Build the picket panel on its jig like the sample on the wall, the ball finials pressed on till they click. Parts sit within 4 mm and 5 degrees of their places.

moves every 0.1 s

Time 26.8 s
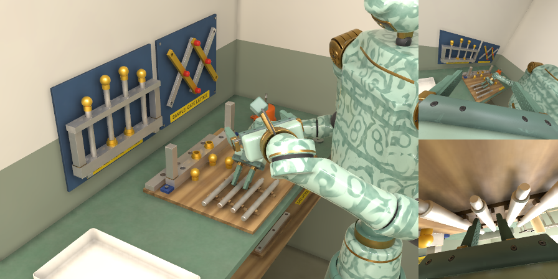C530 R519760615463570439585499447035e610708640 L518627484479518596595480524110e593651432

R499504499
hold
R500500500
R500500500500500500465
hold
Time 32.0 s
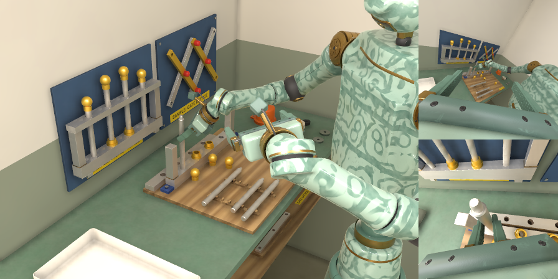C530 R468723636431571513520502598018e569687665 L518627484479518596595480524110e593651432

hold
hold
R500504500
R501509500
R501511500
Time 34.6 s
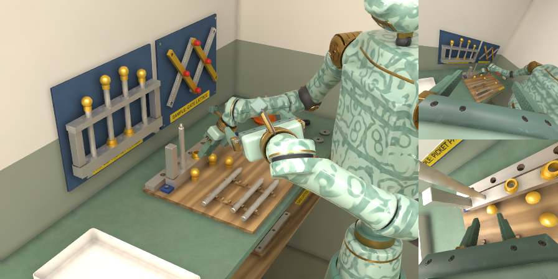C530 R490739631448586502557532575036e583696662 L518627484479518596595480524110e593651432

R528515492479519490500e519510491
R528514492479519491500e520507494
R528512493479519491500e521506495
R528510493479519491500
R528510492479519491500
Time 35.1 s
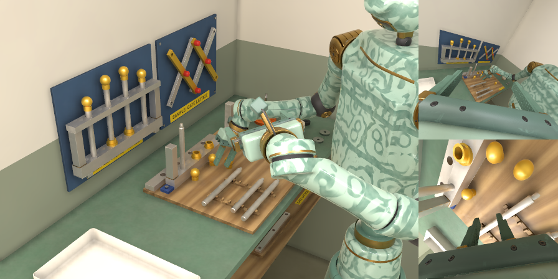C530 R503745628461591484583542537036e595700658 L518627484479518596595480524110e593651432

R528508491479518491500
R528506491478519491500
R528505491478519491500e528503492
R528504490479519491500e529502490
R527501488479518491500e529500491
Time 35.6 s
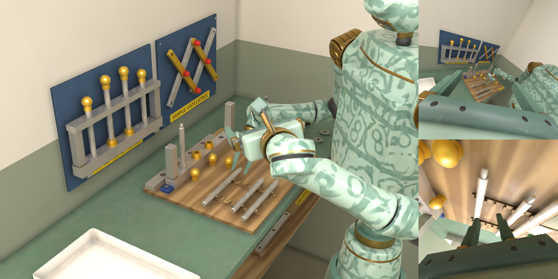C530 R520749623467585458594529483036e610701655 L518627484479518596595480524110e593651432

R526499487479518491500e529499490
R524497486480518491500e528499488
R519497487482515493500e523499488
R513500488486512495500e517501488
R507502490491507496500e509502490
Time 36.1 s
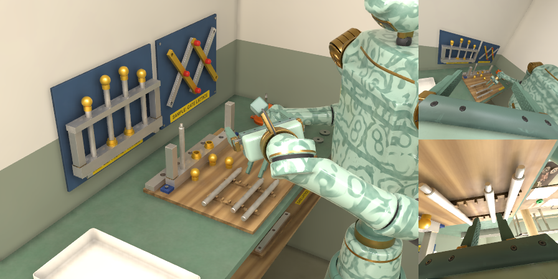C530 R532748616463572441586503449036e624701649 L518627484479518596595480524110e593651432

R503503494496503498500e503502494
R500503497
R500503498500500500500
hold
R500500500
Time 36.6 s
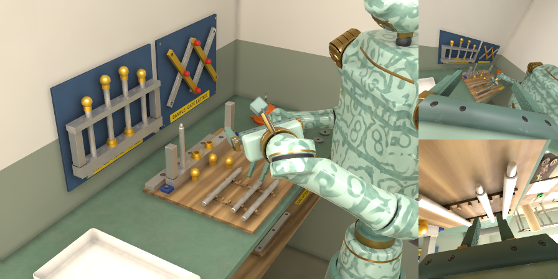C530 R532750614463570439585499447036e625702647 L518627484479518596595480524110e593651432

hold
hold
R498506497
R496512493
R494515491
R494517491
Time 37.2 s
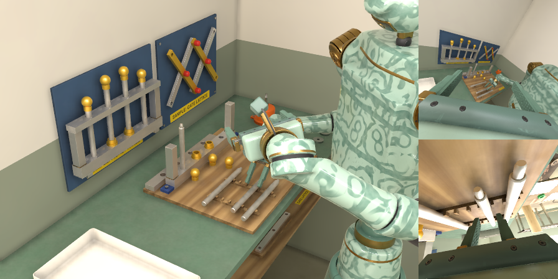C530 R530755611463570439585499447036e622704644 L518627484479518596595480524110e593651432

R496516493
R498513495
R499508498
R499504499
R500502499
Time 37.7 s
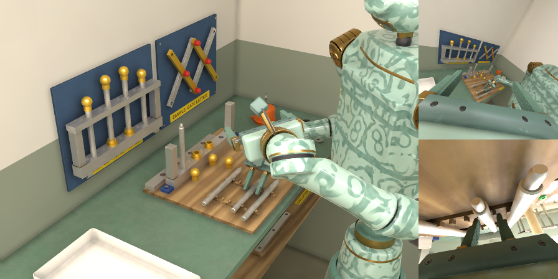C530 R529760609463570439585499447036e620706641 L518627484479518596595480524110e593651432

hold
hold
R500500501500500500464
hold
R500500500
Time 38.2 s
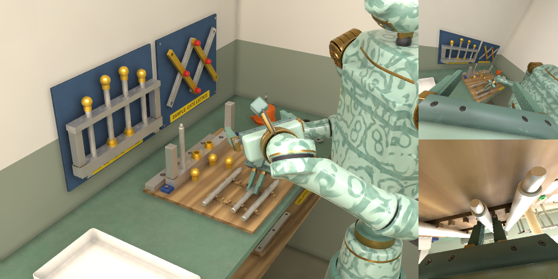C530 R529761608463570439585499447018e620706641 L518627484479518596595480524110e593651432

hold
hold
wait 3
R499489502502500500500e501499501
R499478505504498500500e502496507
R499471512508495501500
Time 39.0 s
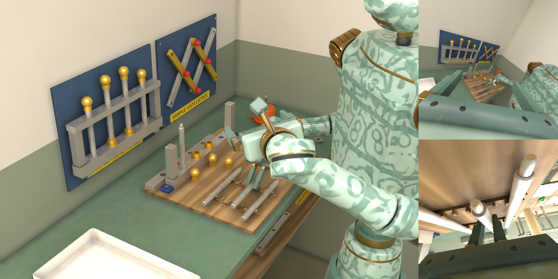C530 R529755610464573442586502449018e621705642 L518627484479518596595480524110e593651432

R498468520512491502500
R496468528517488503500
R495469535521485503500e484484538
R494471539523484503500
R493473540524484503500
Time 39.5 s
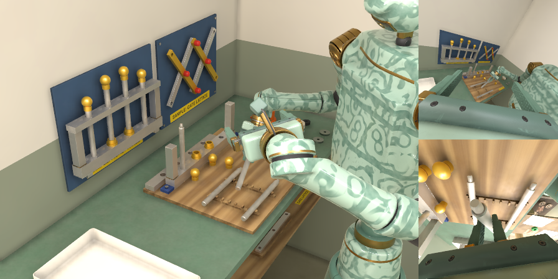C530 R527738628472589465595522478018e614696661 L518627484479518596595480524110e593651432

R492474543524485504500e482477532
R491476544523485504500e485478526
R491477545524484503500e486477524
R490478545524484503500e489478521
R488480546524485503500e492481517
